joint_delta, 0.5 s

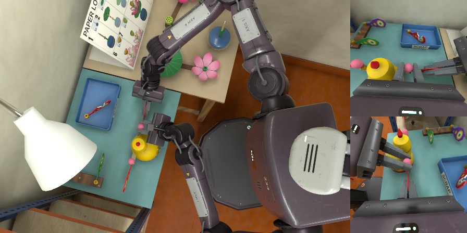R joints 63 86 -89 110 -33 20 -131, 446 -271 73, 29 64 -72, 91 -42 0, 2. L joints 42 0 -81 91 2 -72 -119, 470 -216 88, 68 -30 -67, -41 -91 0, 23. Torso joints 724. Base. Camera 365 -63 1320, -2 -14 -99, -99 17 0

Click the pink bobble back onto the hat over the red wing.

R501499500502497495499528 L501502497501501500501513 B500500500
